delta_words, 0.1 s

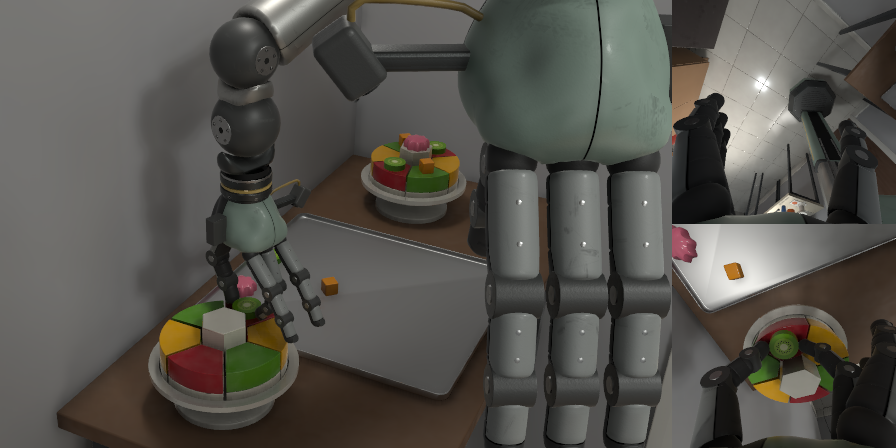R -82 630 966, 0 100 0, 75 0 -66, 33, tips 0 -26 145, 23 95 135, 0 25 146, -23 95 135. L 92 226 346, 0 100 0, -6 0 100, 126, tips 0 76 145, 23 -74 147, 0 -74 147, -23 -74 147. Base. Camera 741, 2 47 88, 100 -4 0

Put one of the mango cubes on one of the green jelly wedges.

R up 10 open 10t500494500i500503499m500506500r500503499 L right 0 B500500500
